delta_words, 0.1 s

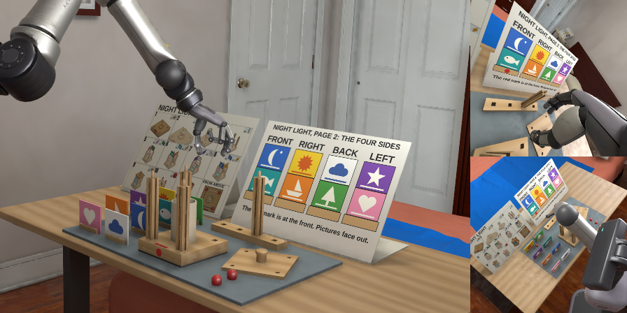R -43 295 1536, 0 100 2, 100 0 5, 41, tips 12 12 104, 20 67 105, 5 66 105, -8 34 55. Base. Camera 526, 1 20 98, 100 -4 0

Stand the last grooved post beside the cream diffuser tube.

R right 60 down 9 away 8 tipnear 1 cw 23 close 1t500500500i500500500m500500500r500500500 B500500500
